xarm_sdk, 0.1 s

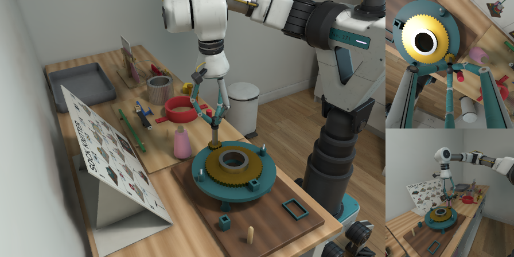R 468 -109 184, -4 -1 -100, 0 -100 1, 11, tips 0 -11 198, 10 7 199, -11 7 199. Base. Camera 863 452 648, -41 -70 -58, -85 53 -5
arm.set_servo_cartesian([467.7, -109.0, 183.6, 179.5, 2.5, 0.1])
arm.set_gripper_position(55)
arm.move_thumb(0.0, -11.3, 198.4)
arm.move_index(10.0, 6.8, 198.7)
arm.move_middle(-11.1, 6.6, 199.4)
base.move(0.0, 0.0, 0.0)

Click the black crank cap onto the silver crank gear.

arm.set_servo_cartesian([467.4, -108.7, 173.5, 179.5, 2.5, 0.1])
arm.set_gripper_position(0)
arm.move_thumb(0.0, 2.7, 193.4)
arm.move_index(-9.7, -3.7, 190.6)
arm.move_middle(12.5, -4.9, 189.4)
base.move(0.0, -0.1, 0.0)
